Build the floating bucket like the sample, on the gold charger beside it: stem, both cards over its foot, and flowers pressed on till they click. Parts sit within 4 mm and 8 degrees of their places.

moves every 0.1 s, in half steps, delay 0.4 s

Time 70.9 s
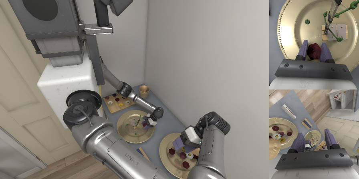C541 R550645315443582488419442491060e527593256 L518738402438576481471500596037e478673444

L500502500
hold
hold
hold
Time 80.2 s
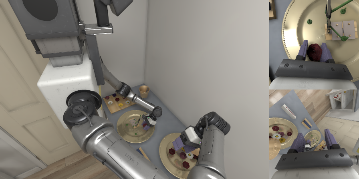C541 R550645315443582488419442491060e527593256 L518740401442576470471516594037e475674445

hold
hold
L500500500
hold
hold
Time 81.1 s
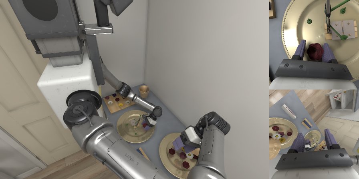C541 R550645315443582488419442491060e527593256 L519740402442576470471516594049e476674445

L500500500502500501500
L499498502506500502500
L499492504512500503500
L498486506517500506500
L499476504517502511500
L501468503511502512500
L501462503505500515500e519486508
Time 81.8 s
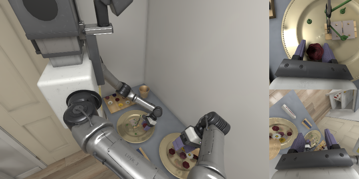C541 R550645315443582488419442491060e527593256 L519739402442576471471514595049e476674445

L499460504499500516500e521484516
L501466503498500513463e521484516
L500476500498500511500e515488510
Le511490505
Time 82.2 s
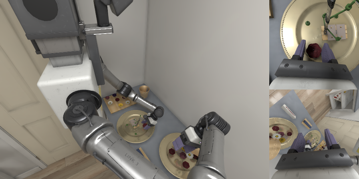C541 R550645315443582488419442491060e527593256 L518735402436574479471502596049e478673444

L500500500
L500508500
L500510500
L500510500
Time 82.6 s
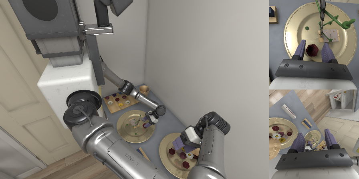C541 R550645315443582488419442491060e527593256 L518728403430568479471500596049e482670447

L500510500
L500512500
L500512500
L497514501
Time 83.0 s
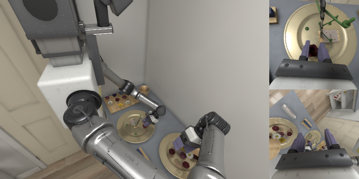C541 R550645315443582488419442491060e527593256 L518729403429567479471500596022e483669447

hold
L496514499
hold
hold
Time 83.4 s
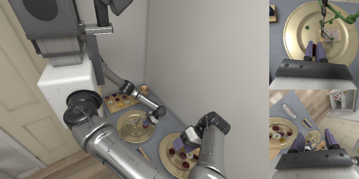C541 R550645315443582488419442491060e527593256 L519730403429567479471500596013e483669446

L496510499
L496506499e503498507
L503498502
L511490505500500500500
L525484509
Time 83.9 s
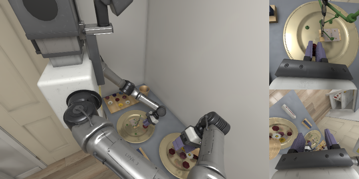C541 R550645315443582488419442491060e527593256 L519730403429567478471500596013e483669445

L531482511
L522484517501504498500
L502486530504508498540e503490528
L477484550506514494500e491490566
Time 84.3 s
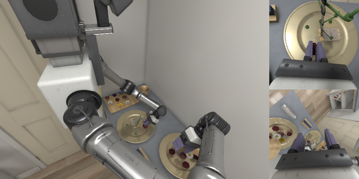C541 R550645315443582488419442491060e527593256 L520729404429567478471500596012e485668446

L457480565507520493500e481484595
L443478580506526494500e481472609
L438478588507528497500e488456609
L439476597506530502500e495442602
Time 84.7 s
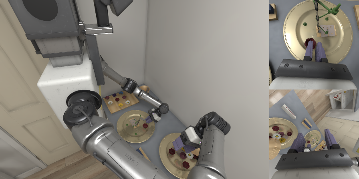C541 R550645315443582488419442491060e527593256 L523726408429568482475499597012e488665448

L441476598506530506500e503434588
L444478600505530510500e501436575
L446478601506528513500e499440564
L445480595503528517500e498444554
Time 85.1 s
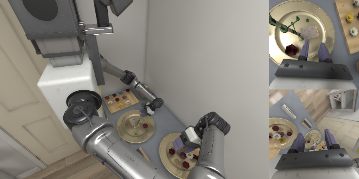C541 R550645315443582488419442491060e527593256 L512721425430572499493495600035e484659469

L443484587501526520500e495452544
L442492582500520522500e490464537
L441502579500514522500e486472532
L442516582498510518500e475484531
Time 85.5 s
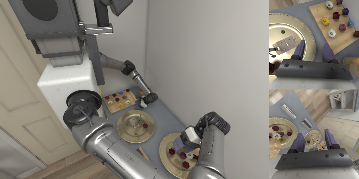C541 R550645315443582488419442491060e527593256 L500717445427566517515491599052e483646486

L444526583498506513500e466496530
L440534588500504512500e459502530
L444538585499502509500e459504526
L450536580498502506500
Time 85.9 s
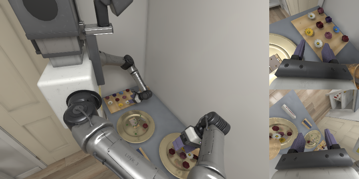C541 R550645315443582488419442491060e527593256 L487716462421555527529495596052e481638494

L454530570499502504500
L466522552499502504500
L478516534
L492508516
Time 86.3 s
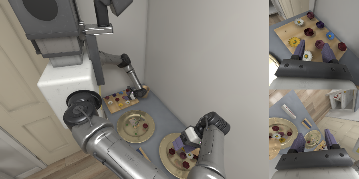C541 R550645315443582488419442491060e527593256 L475723480418549528531499595052e473638500

hold
hold
hold
hold
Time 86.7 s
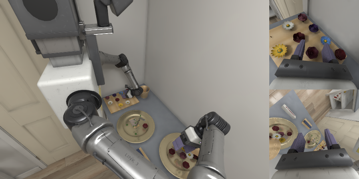C541 R550645315443582488419442491060e527593256 L469727490416547528532500595052e468639503

hold
L500506500
L498514499
L498524499
L499530497
L499532497
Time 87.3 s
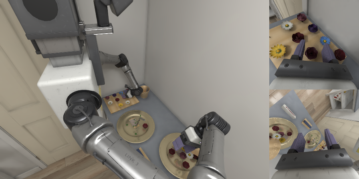C541 R550645315443582488419442491060e527593256 L469728490417547528532500595052e468639503

L499528497
L500518500
L502510501
hold
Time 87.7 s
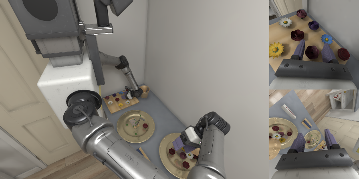C541 R550645315443582488419442491060e527593256 L469732490417547528532500595052e468642501

hold
hold
L500500500500498500485
hold
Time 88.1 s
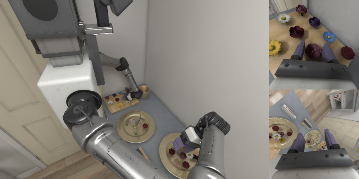C541 R550645315443582488419442491060e527593256 L469736490417547528532500595052e469645498

hold
hold
hold
hold
hold
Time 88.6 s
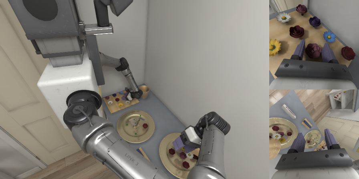C541 R550645315443582488419442491060e527593256 L469736490416547528531500595050e469645498

hold
L500500500500500500497
hold
L500500500500500500496
L500500500500500500509
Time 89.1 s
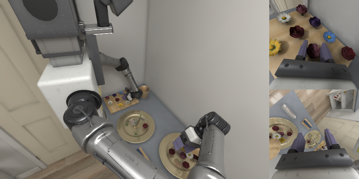C541 R550645315443582488419442491060e527593256 L469736490416547528531500595038e469645498

hold
hold
hold
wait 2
L500496500
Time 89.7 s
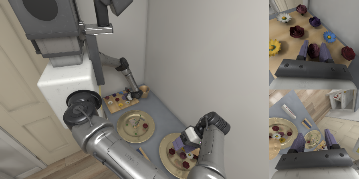C541 R550645315443582488419442491060e527593256 L469736490416547528531500595035e469645498

L500492500
L500488500
L500484500
L500486500
L500490500
L500494500
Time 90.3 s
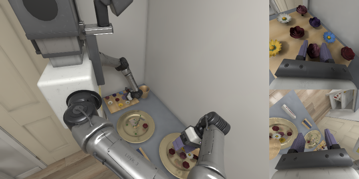C541 R550645315443582488419442491060e527593256 L469735490416547528531500595037e469645499

hold
hold
hold
L500496500
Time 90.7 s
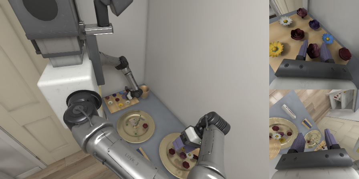C541 R550645315443582488419442491060e527593256 L469733490416547528531500595037e468643500

L500492500
L500486500
L501482498
L505482492499496497500
L513486480499490494500
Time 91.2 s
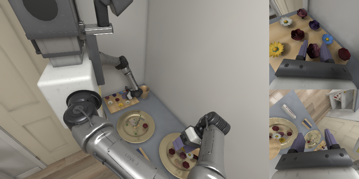C541 R550645315443582488419442491060e527593256 L469732490416547528531500595037e468642501

L521490464499482490500
L530492450499476487500
L534494441497468486500
L536494438496464488500
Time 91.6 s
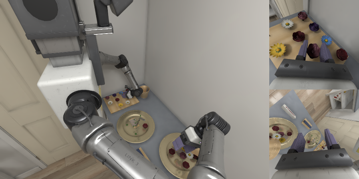C541 R550645315443582488419442491060e527593256 L469729489416548527531500595037e467640502

L537492436496462488500e507498497
L539492437496462488500
L540492438496460488500
L538492439495460490500
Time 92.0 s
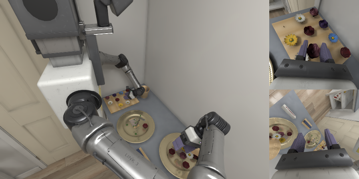C541 R550645315443582488419442491060e527593256 L475727480417555513514499599037e467640503

L538492439497462491500
L537492440495462492500
L537492440494460498500
L538492441493460503500
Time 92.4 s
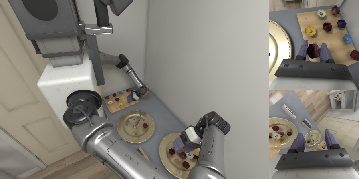C541 R550645315443582488419442491060e527593256 L484725465424563486483502599037e468640502

L540492442494460506500e509512487
L540492442494460506500e510510488
L540492445494460506500
L540492442493460507500
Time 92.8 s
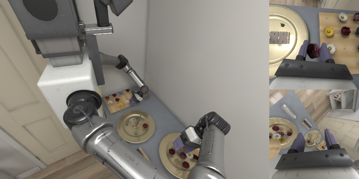C541 R550645315443582488419442491060e527593256 L491723454432565466460505591037e468642501

L538492441493462507500
L539492444493462507500
L537490447493462510500
L533490450493462510500
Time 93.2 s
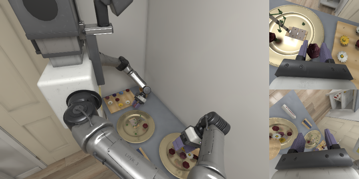C541 R550645315443582488419442491060e527593256 L499722442442560445435507576037e469644499

L525488454493464510500
L520488463493468510500
L512492474495478508500
L508494484497486505500
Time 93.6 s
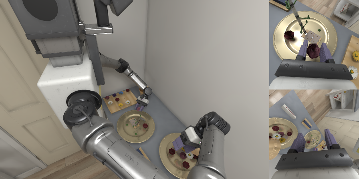C541 R550645315443582488419442491060e527593256 L507720431456554428417505555037e469648496

L503496492498492503500
hold
hold
L500500500
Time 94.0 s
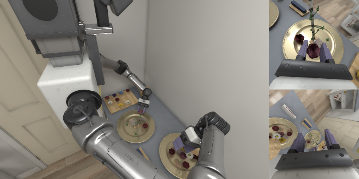C541 R550645315443582488419442491060e527593256 L512718423469548418406501535037e467651495

L498500499
L497500493
L494500487
L490500472e507500497
L485500461
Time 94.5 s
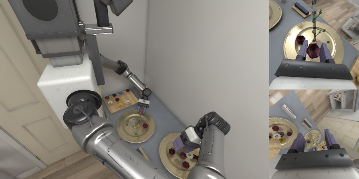C541 R550645315443582488419442491060e527593256 L512717422472547416405500532037e466651495

L485500457
L483502460500502500500
L488504471
L493504481
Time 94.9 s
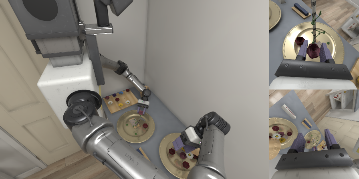C541 R550645315443582488419442491060e527593256 L511717419472547416405500532037e466651495

L498504492
hold
L500502500
hold
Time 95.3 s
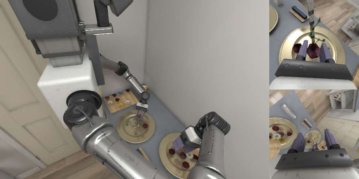C541 R550645315443582488419442491060e527593256 L508718411471547417406500533037e467653493

L500500500
hold
hold
hold
hold
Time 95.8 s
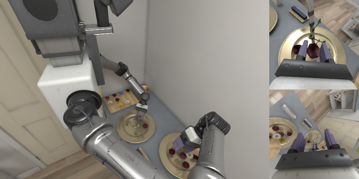C541 R550645315443582488419442491060e527593256 L508718410471547417406500533037e467653492

hold
L502502501
L502504501
L502506501
L500508500
L500510500
L500510500
L500510500
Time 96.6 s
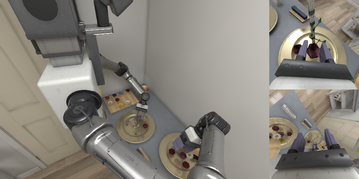C541 R550645315443582488419442491060e527593256 L508719410471547417406500533037e468654492

hold
hold
hold
L500500500501500498512
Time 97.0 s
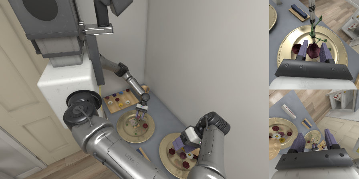C541 R550645315443582488419442491060e527593256 L508721410471547417406500533037e468655491

hold
hold
hold
hold
hold
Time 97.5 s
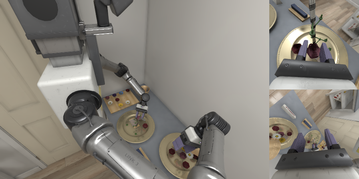C541 R550645315443582488419442491060e527593256 L508721410471547417406500533037e468655491

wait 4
L500498500497500501500
L501492503496500502500
L501482506493500503500
L503472509491500503500
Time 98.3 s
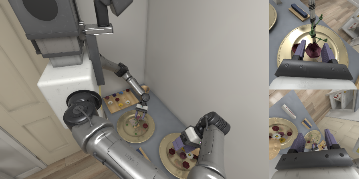C541 R550645315443582488419442491060e527593256 L508721410471547417406500533049e467655491

L502466511488500504500
L504464512486500503500
L503470509488498504463
L503482507491498503500
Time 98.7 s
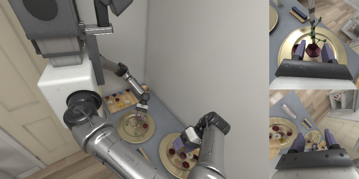C541 R550645315443582488419442491060e527593256 L508719411471544415406500533049e467655491

hold
L501502503
L500506500
L500508500
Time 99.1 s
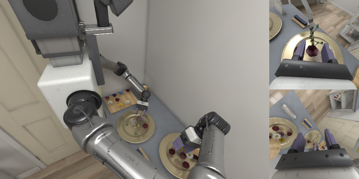C541 R550645315443582488419442491060e527593256 L509712413470536411405501532049e465654494

L500510500
L500512500
L500512500
L500512500
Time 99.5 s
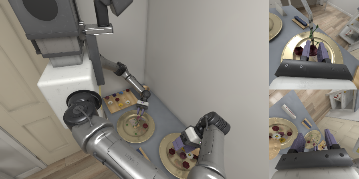C541 R550645315443582488419442491060e527593256 L509713413470534411405501532015e465654493

L500510500
hold
L496508495
hold
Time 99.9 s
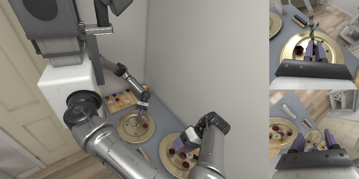C541 R550645315443582488419442491060e527593256 L509715413470534411405501532012e465655492

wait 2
L496502495
L498498496
L499492504e505488508
L503484514
L509480527
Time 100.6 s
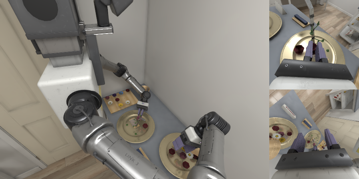C541 R550645315443582488419442491060e527593256 L509715414470534411405501532012e465656492

L510484533500502500500
L506492535501504498500
L500498533502508497500
L488506533504516493500
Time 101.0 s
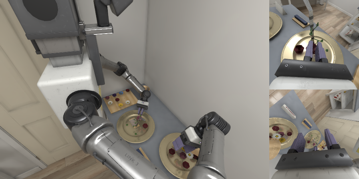C541 R550645315443582488419442491060e527593256 L510713415470534411405501532012e465654493

L479510536507524490540
L471516541508530488540
L469518544508534488540
L468518546509536489540
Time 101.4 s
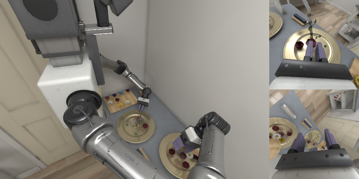C541 R550645315443582488419442491060e527593256 L510711422467536413407502536012e465651496

L468516546509536489537
L469516547508536488500
L469518547508536488500e510484507
L469518547508536488500
